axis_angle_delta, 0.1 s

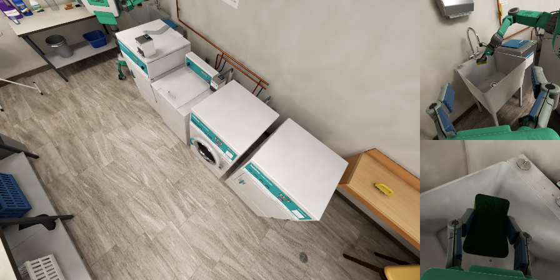R 562 -349 965, 73 -4 -68, -5 -100 0, 53. L 441 186 1181, 3 -99 -15, -100 -3 1, 116. Base. Camera -2722 -1274 2276, 43 -12 -90, -6 -99 11

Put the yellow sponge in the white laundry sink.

right position: 2.0 -1.9 -4.5; rotation: 0.01 0.03 -1.00 2.5; gripper: 5.2
left position: 0.0 0.0 0.0; rotation: -0.89 0.26 -0.38 0.1
base: 0.0 0.0 0.0
